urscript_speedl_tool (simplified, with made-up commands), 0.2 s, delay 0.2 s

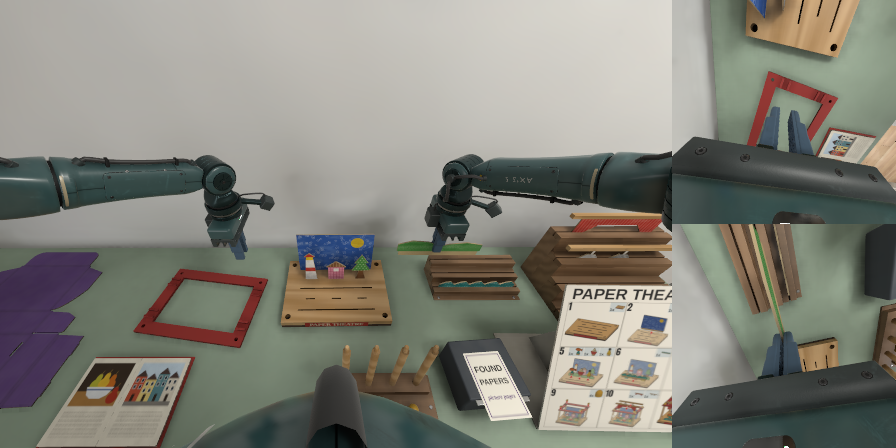R 252 466 445, 0 100 0, 0 0 -100, 2. L -227 455 418, 0 100 0, -1 0 -100, 13. Base. Head 0 41. Camera 632, 0 66 75, 100 0 0

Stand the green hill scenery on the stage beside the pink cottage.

right: speedl(in_tool([-0.232, 0.020, 0.004, 0.00, 0.00, 0.00]), a=5)
right: rq_move(255)
left: speedl(in_tool([0.000, 0.000, 0.000, 0.00, 0.00, 0.00]), a=5)
left: rq_move(224)
set_base([0.000, 0.000, 0.00])
set_head([0.00, 0.00])
